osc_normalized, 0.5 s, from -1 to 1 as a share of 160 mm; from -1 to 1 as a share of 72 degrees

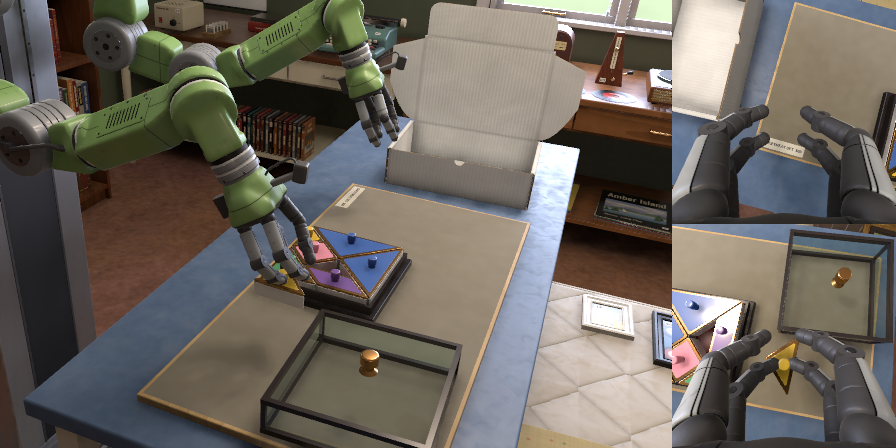R 607 -191 133, 50 9 -86, 19 -98 0, 26, tips 18 -21 147, 18 21 147, -18 12 145, -18 -13 145. L 569 318 162, 42 11 -90, 24 -97 0, 34, tips 18 25 146, 18 -25 147, -18 -25 147, -18 25 147. Base. Camera 934 -919 620, -31 83 -46, 92 38 6

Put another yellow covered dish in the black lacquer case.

[0.036, 0.644, -0.001, -0.005, 0.001, 0.025, 0.59, 0.000, 0.000, 0.000, 0.000, 0.000, 0.000, 0.000, 0.000, 0.000, 0.000, 0.000, 0.000, 0.000, 0.003, -0.001, 0.000, 0.000, 0.000, 0.46, 0.000, 0.000, 0.000, 0.000, 0.000, 0.000, 0.000, 0.000, 0.000, 0.000, 0.000, 0.000, 0.000, 0.000, 0.000]
